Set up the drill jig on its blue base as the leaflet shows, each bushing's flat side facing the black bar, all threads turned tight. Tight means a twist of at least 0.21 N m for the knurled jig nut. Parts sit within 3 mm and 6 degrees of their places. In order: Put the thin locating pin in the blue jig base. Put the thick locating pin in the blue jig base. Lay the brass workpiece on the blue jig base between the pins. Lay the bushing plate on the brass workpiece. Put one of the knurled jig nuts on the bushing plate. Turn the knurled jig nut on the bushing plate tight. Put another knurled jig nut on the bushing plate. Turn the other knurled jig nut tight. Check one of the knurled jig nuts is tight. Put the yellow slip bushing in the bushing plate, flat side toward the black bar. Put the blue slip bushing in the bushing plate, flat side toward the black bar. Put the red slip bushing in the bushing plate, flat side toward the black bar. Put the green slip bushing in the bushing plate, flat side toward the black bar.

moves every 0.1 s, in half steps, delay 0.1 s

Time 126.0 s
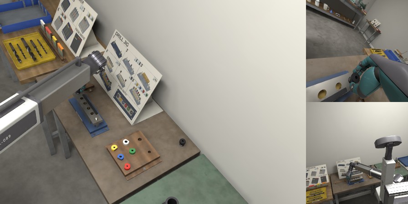C546 R430750501500600499411500545024t515528621i524567623m506567622r491531578l482532569e444695468

R502498498502618500500t502514496r500499496l501499496
R502500498502618500500i499492498m500493498r500499496l501499496
R502500498502618498500r500499496l501499496
R502498498502612498500r500499496l501500496
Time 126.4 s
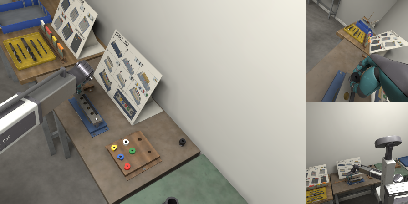C546 R430750501499600499474501596022t515529621i524566623m506566622r492530573l483531563e428695452

R502498500502606498500r500499496l501500497
R502500500502602498500r500499496l500500497
R502500500500606498500r500499496
R502500500500608498500r500499496l500500498
